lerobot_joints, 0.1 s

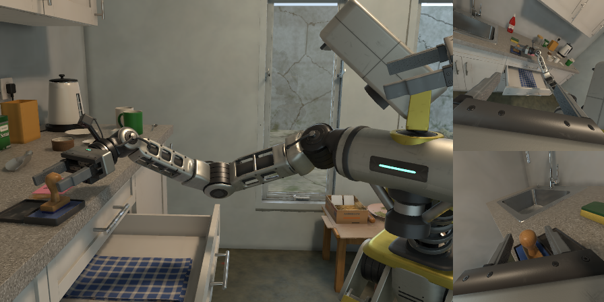R joints 41 54 -4 77 -97 49 -30, 625 -467 366, 94 27 -22, 27 -96 0, 65. L joints 92 43 -23 124 -73 76 40, 297 66 585, 34 -88 -32, -87 -42 24, 110. Torso joints 261. Camera 896 352 613, -66 -72 -22, -74 67 1
{"right_j1.pos": 41.1, "right_j2.pos": 54.4, "right_j3.pos": -3.8, "right_j4.pos": 76.8, "right_j5.pos": -97.0, "right_j6.pos": 49.4, "right_j7.pos": -29.5, "right_grip.pos": 59, "left_j1.pos": 91.7, "left_j2.pos": 43.3, "left_j3.pos": -23.1, "left_j4.pos": 124.1, "left_j5.pos": -73.2, "left_j6.pos": 76.3, "left_j7.pos": 40.1, "left_grip.pos": 100, "t1.pos": 261.3}

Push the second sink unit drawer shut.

{"right_j1.pos": 40.9, "right_j2.pos": 54.6, "right_j3.pos": -3.7, "right_j4.pos": 76.9, "right_j5.pos": -97.0, "right_j6.pos": 49.3, "right_j7.pos": -29.5, "right_grip.pos": 59, "left_j1.pos": 91.7, "left_j2.pos": 43.3, "left_j3.pos": -23.1, "left_j4.pos": 124.1, "left_j5.pos": -73.2, "left_j6.pos": 76.3, "left_j7.pos": 40.1, "left_grip.pos": 100, "t1.pos": 261.4}
